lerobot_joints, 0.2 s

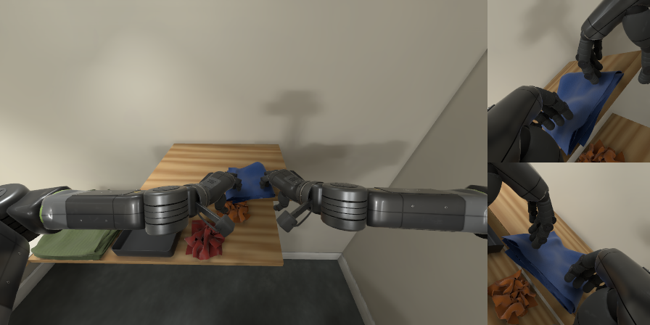R joints 94 53 -94 138 33 -60 75, 418 -80 344, 36 19 -91, 81 43 41, 58, tips 15 11 125, 21 83 125, 4 83 125, -13 84 121, -28 85 109. L joints 84 44 -84 137 31 -71 73, 410 38 343, 36 -19 -91, -81 43 -40, 58, tips 15 -10 124, 21 -83 125, 4 -83 125, -13 -84 122, -28 -86 110. Torso joints 399. Base. Head 0 35. Camera 80 0 707, 81 0 -58, 0 -100 0
{"right_j1.pos": 93.9, "right_j2.pos": 53.3, "right_j3.pos": -94.1, "right_j4.pos": 138.1, "right_j5.pos": 33.2, "right_j6.pos": -59.9, "right_j7.pos": 74.5, "right_grip.pos": 60, "right_thumb_x.pos": 15.2, "right_thumb_y.pos": 10.6, "right_thumb_z.pos": 124.6, "right_index_x.pos": 21.1, "right_index_y.pos": 83.2, "right_index_z.pos": 125.1, "right_middle_x.pos": 4.2, "right_middle_y.pos": 83.4, "right_middle_z.pos": 125.4, "right_ring_x.pos": -12.7, "right_ring_y.pos": 83.7, "right_ring_z.pos": 121.3, "right_little_x.pos": -27.8, "right_little_y.pos": 85.5, "right_little_z.pos": 109.1, "left_j1.pos": 84.0, "left_j2.pos": 43.6, "left_j3.pos": -83.7, "left_j4.pos": 137.4, "left_j5.pos": 31.5, "left_j6.pos": -71.3, "left_j7.pos": 73.0, "left_grip.pos": 60, "left_thumb_x.pos": 15.1, "left_thumb_y.pos": -10.4, "left_thumb_z.pos": 124.4, "left_index_x.pos": 21.2, "left_index_y.pos": -82.9, "left_index_z.pos": 125.0, "left_middle_x.pos": 3.7, "left_middle_y.pos": -83.1, "left_middle_z.pos": 125.1, "left_ring_x.pos": -12.6, "left_ring_y.pos": -84.0, "left_ring_z.pos": 121.6, "left_little_x.pos": -27.8, "left_little_y.pos": -86.2, "left_little_z.pos": 109.7, "t1.pos": 398.9, "forward.pos": 0.0, "left.pos": 0.0, "turn_left.pos": 0.0, "pan.pos": 0.1, "tilt.pos": 35.4}

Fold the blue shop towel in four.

{"right_j1.pos": 92.8, "right_j2.pos": 53.3, "right_j3.pos": -94.4, "right_j4.pos": 138.0, "right_j5.pos": 31.8, "right_j6.pos": -59.8, "right_j7.pos": 74.9, "right_grip.pos": 60, "right_thumb_x.pos": 15.3, "right_thumb_y.pos": 10.9, "right_thumb_z.pos": 124.5, "right_index_x.pos": 21.0, "right_index_y.pos": 82.5, "right_index_z.pos": 125.5, "right_middle_x.pos": 4.2, "right_middle_y.pos": 82.9, "right_middle_z.pos": 125.4, "right_ring_x.pos": -12.6, "right_ring_y.pos": 83.1, "right_ring_z.pos": 121.3, "right_little_x.pos": -27.7, "right_little_y.pos": 85.6, "right_little_z.pos": 109.0, "left_j1.pos": 83.2, "left_j2.pos": 43.8, "left_j3.pos": -84.0, "left_j4.pos": 137.3, "left_j5.pos": 30.4, "left_j6.pos": -71.0, "left_j7.pos": 73.0, "left_grip.pos": 60, "left_thumb_x.pos": 15.2, "left_thumb_y.pos": -10.4, "left_thumb_z.pos": 124.3, "left_index_x.pos": 21.2, "left_index_y.pos": -83.1, "left_index_z.pos": 125.0, "left_middle_x.pos": 3.7, "left_middle_y.pos": -83.2, "left_middle_z.pos": 125.1, "left_ring_x.pos": -12.6, "left_ring_y.pos": -84.2, "left_ring_z.pos": 121.6, "left_little_x.pos": -27.7, "left_little_y.pos": -86.2, "left_little_z.pos": 109.7, "t1.pos": 398.9, "forward.pos": 0.0, "left.pos": -0.2, "turn_left.pos": 0.0, "pan.pos": 0.1, "tilt.pos": 35.4}
